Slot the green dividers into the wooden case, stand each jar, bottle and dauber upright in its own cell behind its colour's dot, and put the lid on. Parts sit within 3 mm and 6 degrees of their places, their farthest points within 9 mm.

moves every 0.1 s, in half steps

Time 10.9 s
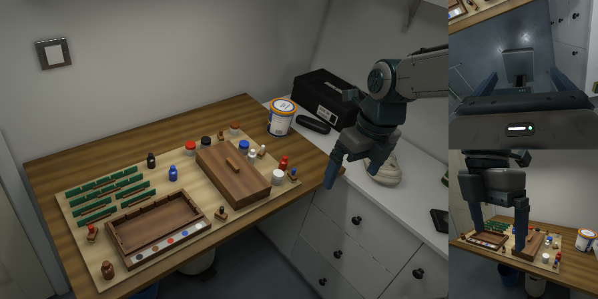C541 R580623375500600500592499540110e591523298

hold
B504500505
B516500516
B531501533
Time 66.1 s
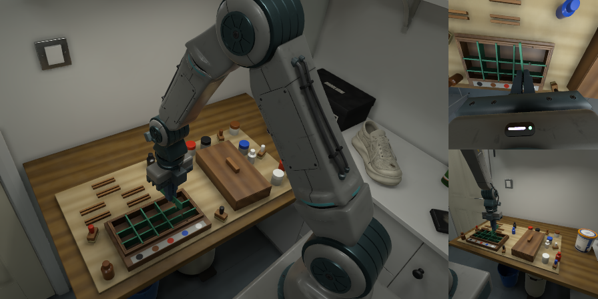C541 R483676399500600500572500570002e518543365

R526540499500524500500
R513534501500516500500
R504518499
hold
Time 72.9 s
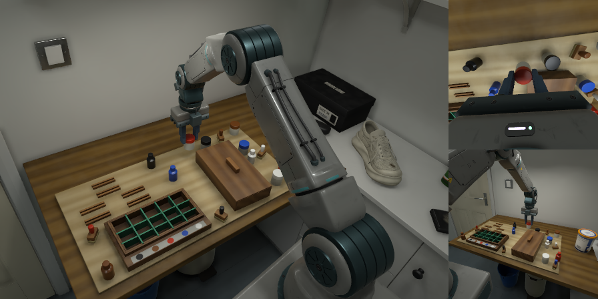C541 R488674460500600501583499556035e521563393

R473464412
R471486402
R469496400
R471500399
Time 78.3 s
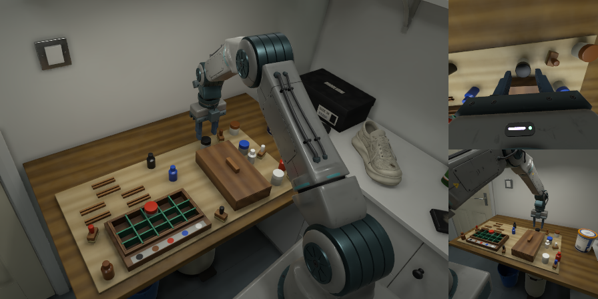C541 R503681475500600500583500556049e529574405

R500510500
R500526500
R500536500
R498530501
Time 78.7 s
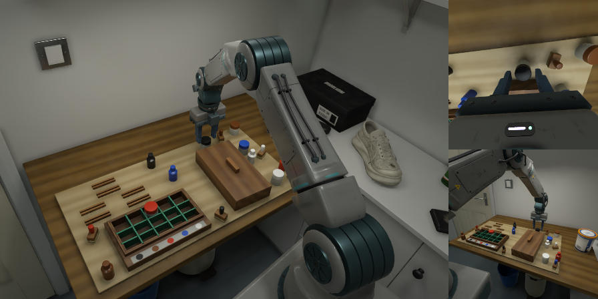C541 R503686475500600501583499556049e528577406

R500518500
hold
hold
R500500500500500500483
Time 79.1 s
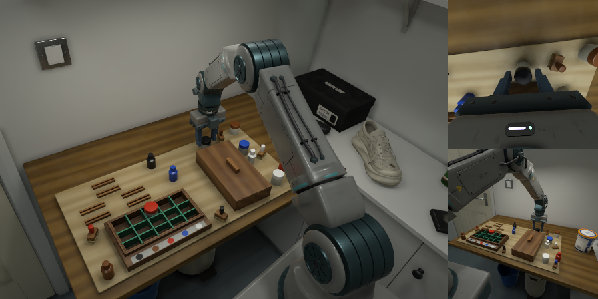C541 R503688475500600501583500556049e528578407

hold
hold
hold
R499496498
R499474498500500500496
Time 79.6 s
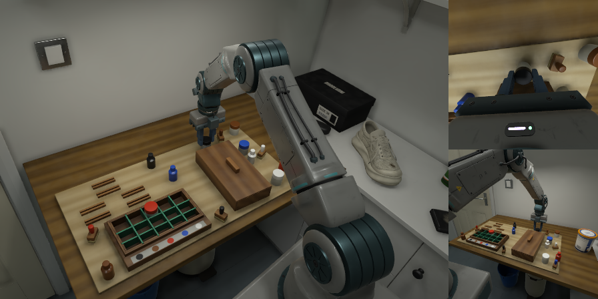C541 R503688475500600500583499556035e528578407

R496448493
R486424476
R476416453
R462432432
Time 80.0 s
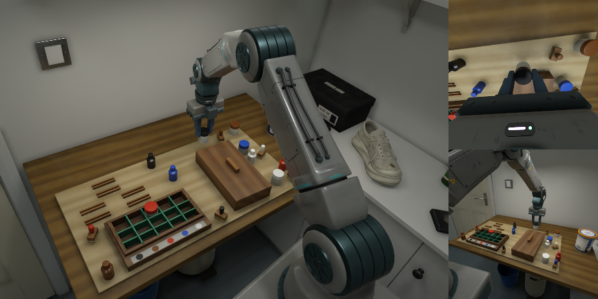C541 R500674470500600501583499556035e528567400

R452460414
R446484404
R445496400
R445500400
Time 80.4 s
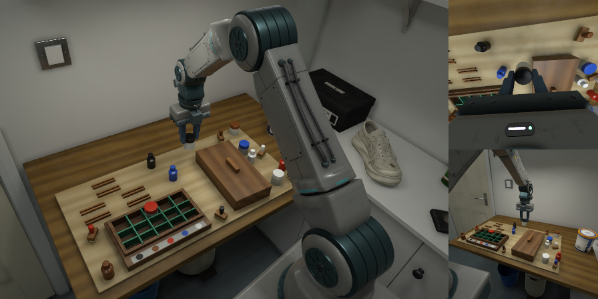C541 R488668450500600501583499556035e523556388

R446500401
R446500401
R445500400
R443498401
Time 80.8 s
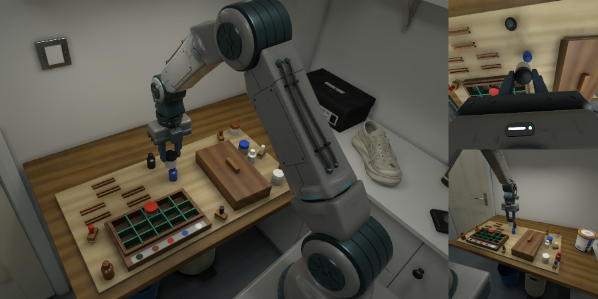C541 R476669429500600501583499556035e517551376

R445498402
R446502401
R445504400
R443508401
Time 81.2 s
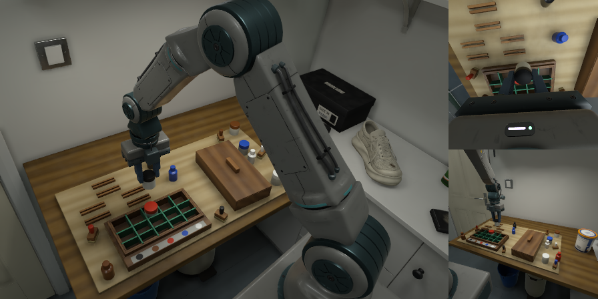C541 R464669408500600501583500556035e511548365

R446512404
R450524411
R457536421
R472538447
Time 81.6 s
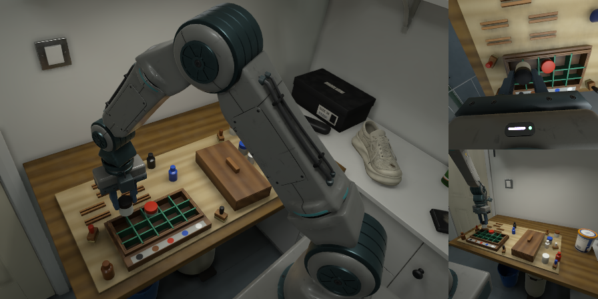C541 R453674388500600501583499556035e504550357

R486532476
R497518495
hold
hold
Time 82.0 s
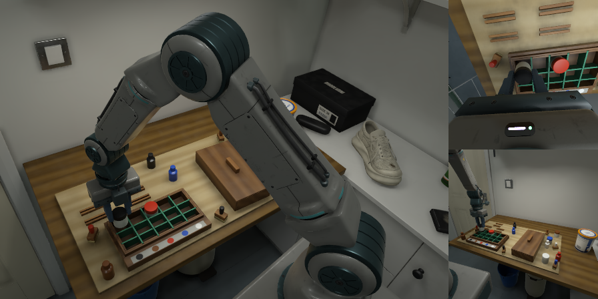C541 R451678385500600501583500556035e501552356

hold
R500514500
R500526500
R500532500
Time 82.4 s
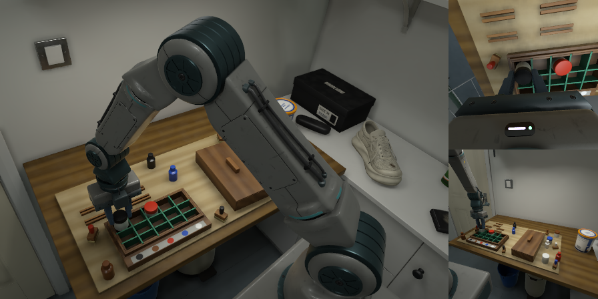C541 R451683385500600501583500556035e499554357

R500526500
R502522499
R500514500
R500506500
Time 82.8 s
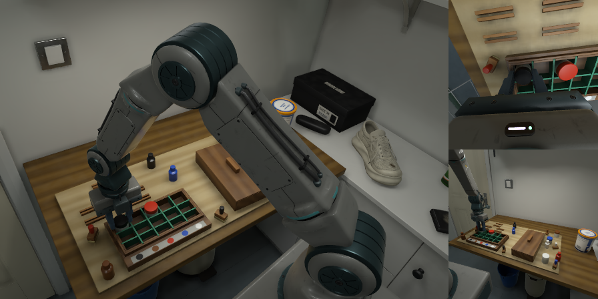C541 R451686385500600501583500556035e497556358

R500502500
hold
hold
R501500502500500500510
R501500502500500500508
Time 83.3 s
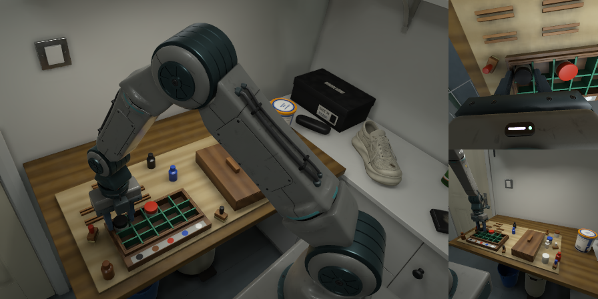C541 R451686385500600501583500556045e497557358

hold
hold
R500488500
R502464499
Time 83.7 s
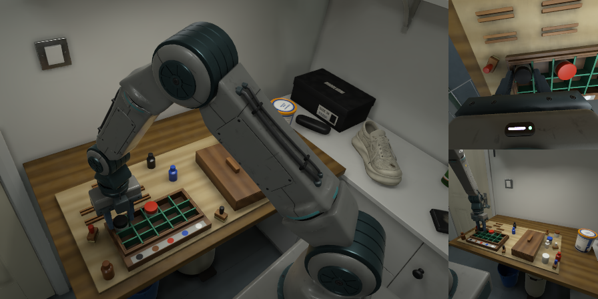C541 R451685385500600501583500556043e498556358

R524454511
R562466531
R590482548
R599492552
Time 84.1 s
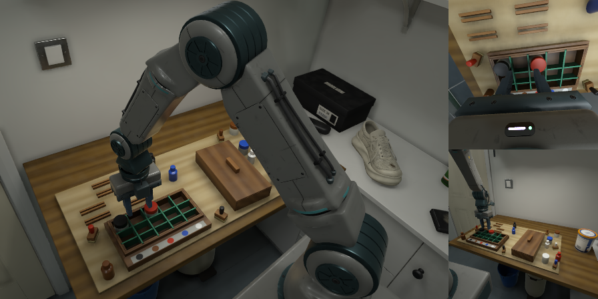C541 R465678392500600501583500556043e506549360

R600496549
R600498549
R601498550500500500506
R599500552
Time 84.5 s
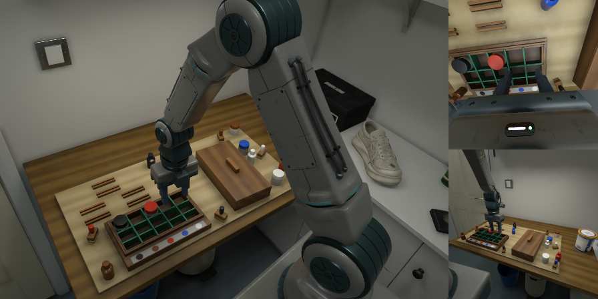C541 R487678403499600501583500556049e518544367

R599500552
R599500552
R601500550
R601500550
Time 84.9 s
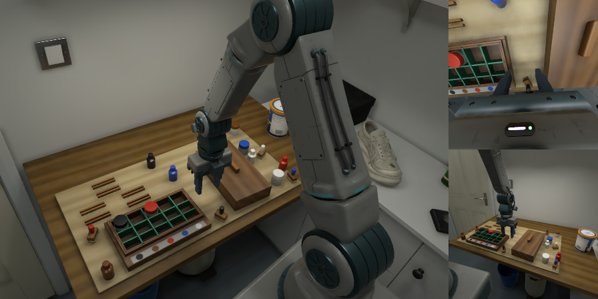C541 R509678414499600500583500556049e530542375

R600500549
R598500550
R599500552
R599500552
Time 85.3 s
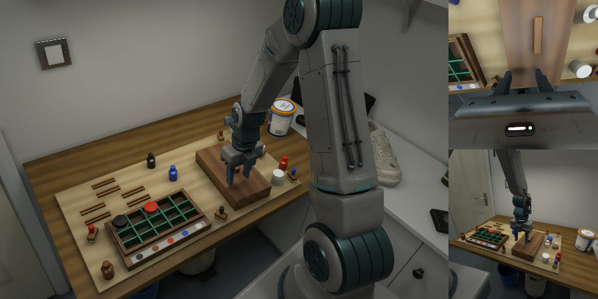C541 R530678425499600500583500556049e543542381

R599502552
R598502550
R597504548
R593506546
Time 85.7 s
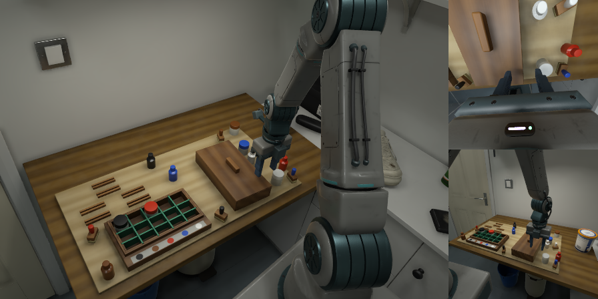C541 R552678435500600500583500556049e556544387

R576510538
R549512527
R525512512
hold
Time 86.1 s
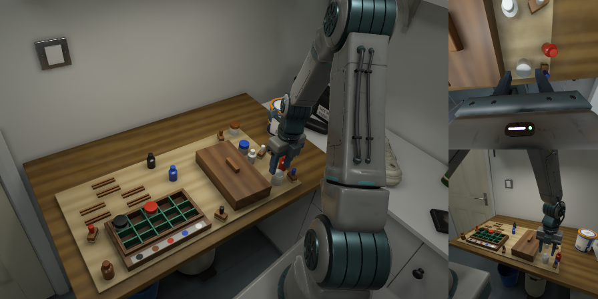C541 R561681440500600500583500556049e563547391

hold
R500498500
hold
R500510500
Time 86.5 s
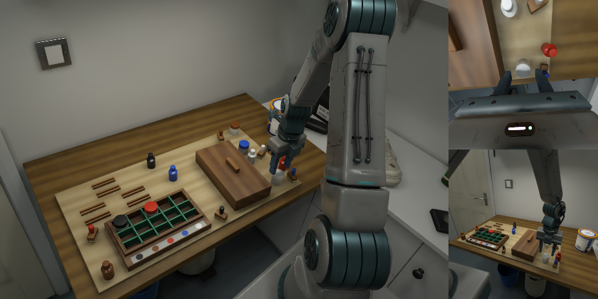C541 R562681440500600500583500556049e563547391

R499528498
R499536498
R500530500
R500518500
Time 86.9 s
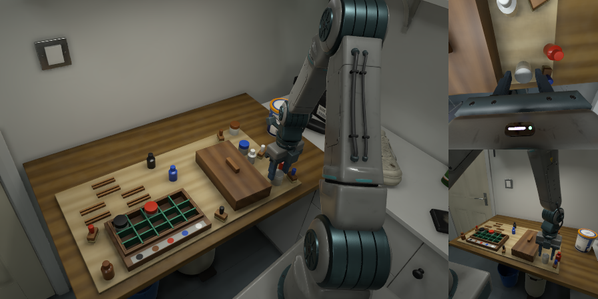C541 R561687439500600500583500556049e563551395

hold
hold
R500500500500500500483
hold
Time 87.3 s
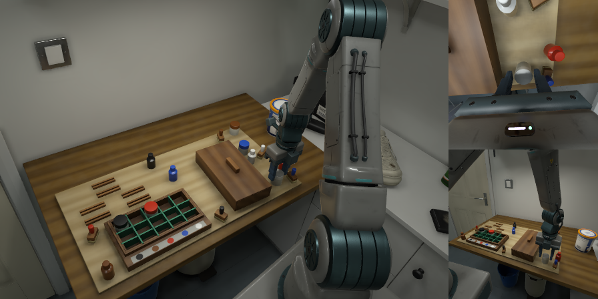C541 R561688439500600500583500556035e563552396

hold
hold
R500496500
R499478498500500500496
R495456496
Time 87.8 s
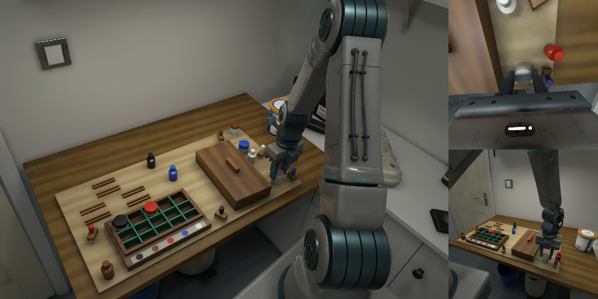C541 R561686439500600500583500556035e563551394

R481432493
R464420486
R440432475
R421454468
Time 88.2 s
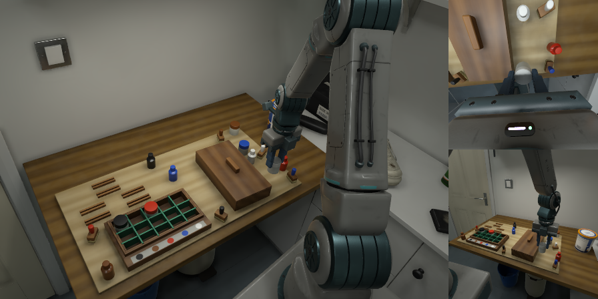C541 R554671436500600501583500556035e559541383

R409478465
R403492463
R402498462
R404500461
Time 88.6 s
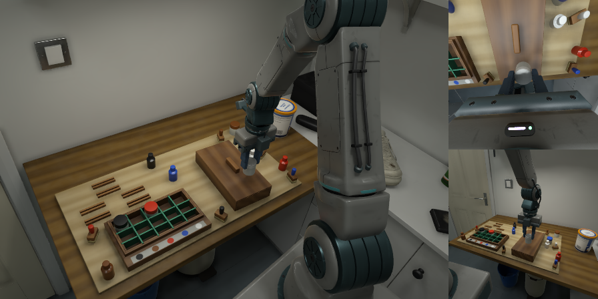C541 R533668429500600501583500556035e549538377

R404500461
R402500462
R403502463
R405504462
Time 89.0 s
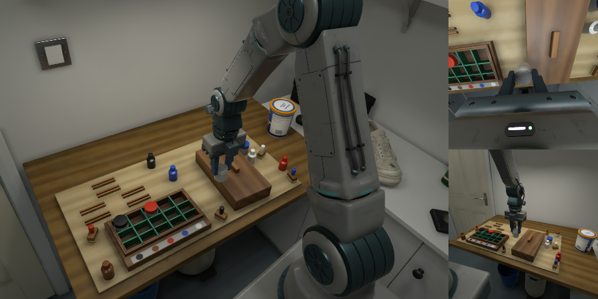C541 R512668421500600501583500556035e538539374

R405510462
R405516462
R413526467500500500500
R428536471
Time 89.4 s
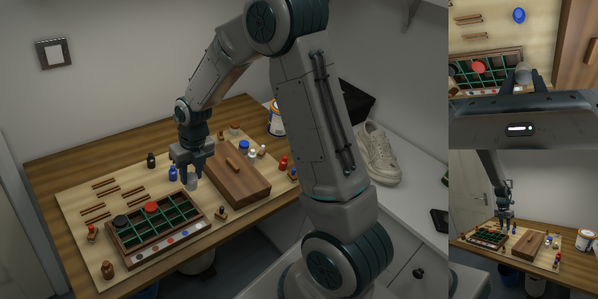C541 R492672413500600500583499556035e526542372

R455536482
R481528493
R497514499
R500506500
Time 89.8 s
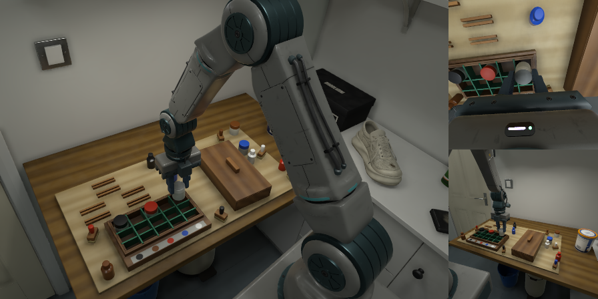C541 R486678410500600500583500556035e520546373

hold
hold
R502512499
R502526499
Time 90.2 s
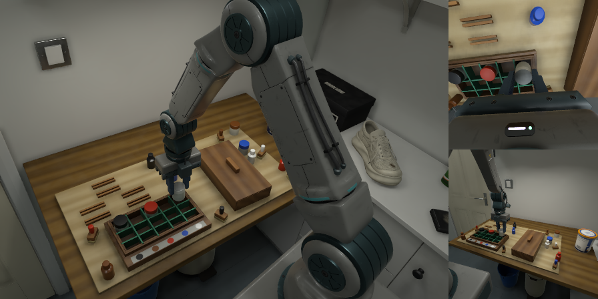C541 R486679410500600500583500556035e520547374

R500530500
R499528503
R501520502
R500514500
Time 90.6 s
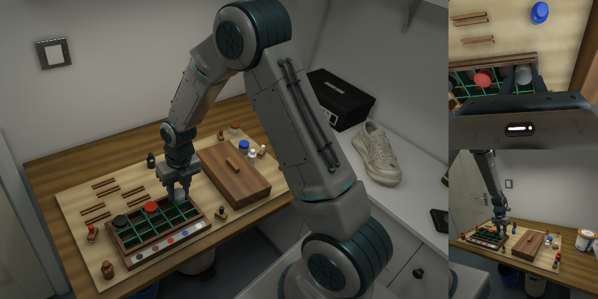C541 R486685411500600500583500556035e517551377

R502508499
R500502500
hold
hold
R500500500500500500510
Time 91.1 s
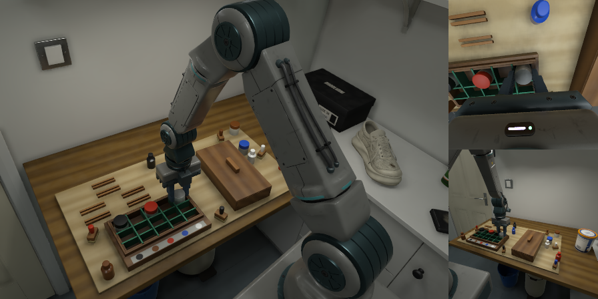C541 R486686410500600500583500556035e517551377

R500500500500500500508
hold
hold
R500488500
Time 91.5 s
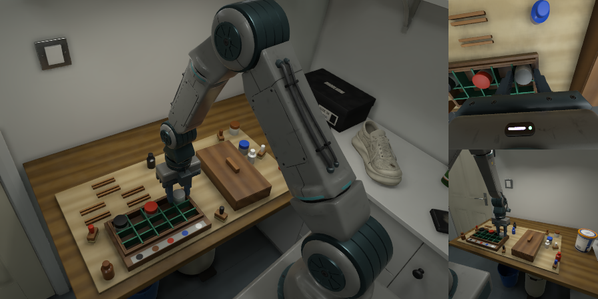C541 R486686410500600500583500556043e517551377

R500466500
R514450517500506500500
R536448546500518500500
R554458570500526500500
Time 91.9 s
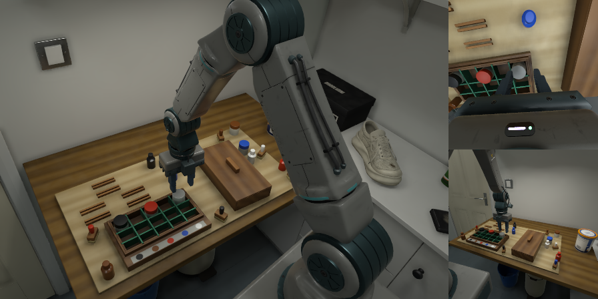C541 R489677415500600501586500551043e522546375

R563474580500528500500
R565488584500528500506
R567494585500530500500
R568498587500530500500
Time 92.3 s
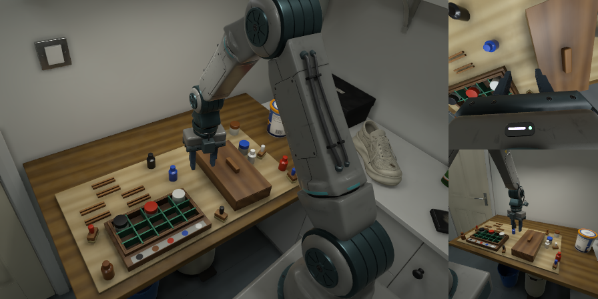C541 R503673433500600501595500531049e530547381

R567498585500528500500
R568500587500528500500
R568502587500530500500
R567504585500530500500
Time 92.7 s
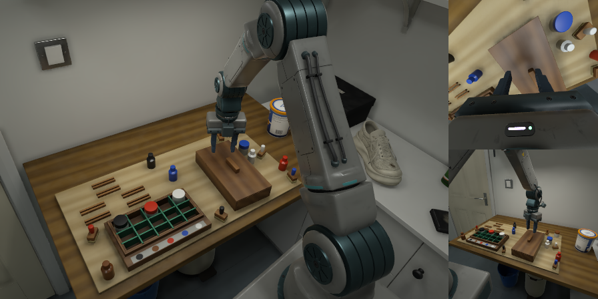C541 R518673451500600500600500510049e535552390

R567508585502528499500
R563514583502528499500
R558522577500526500500
R546528558500520500500
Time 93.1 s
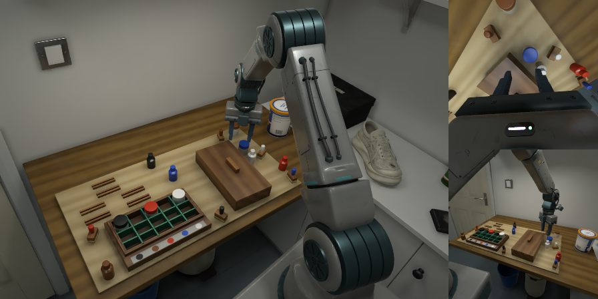C541 R532676469500600500599500489049e540561400

R528528534502514499500
R510520515
R502508503501502502500
R501502502
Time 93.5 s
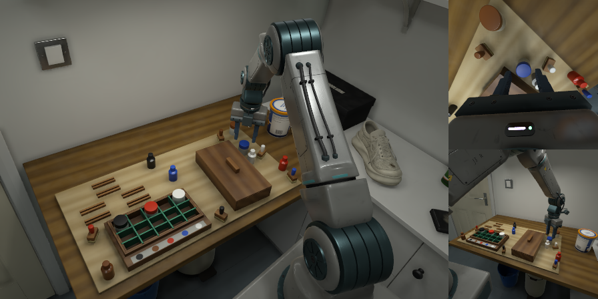C541 R536681473500600500598500483049e541566404

R500500500
hold
hold
R500518500
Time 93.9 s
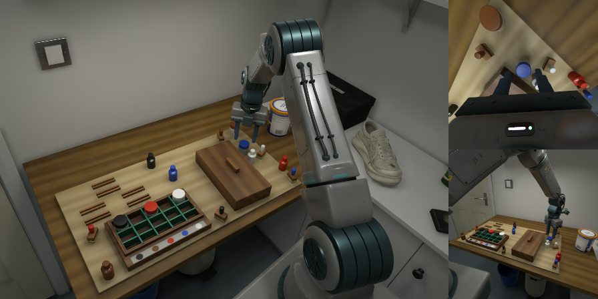C541 R536681473500600500598500483049e542566404

R500536500
R500536500
R500524500
hold
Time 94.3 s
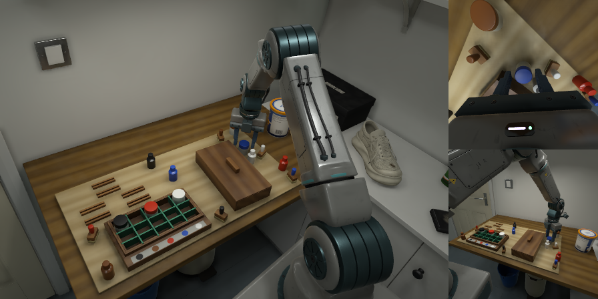C541 R536688473500600500598500483049e541570407

R500504500
R500500500500500500483
hold
hold
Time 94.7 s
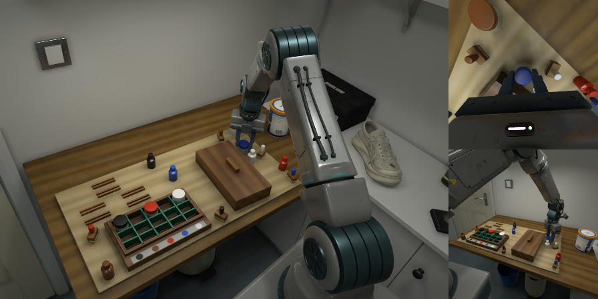C541 R536688473500600500598500483035e541570407

hold
R500496500
R499476498500500500496
R497452495
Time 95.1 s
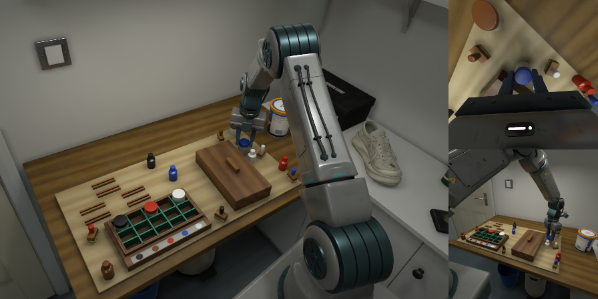C541 R536685473500600500598500483035e541569406

R488424486
R477412472500502500500
R459422450
R446446433499502498500
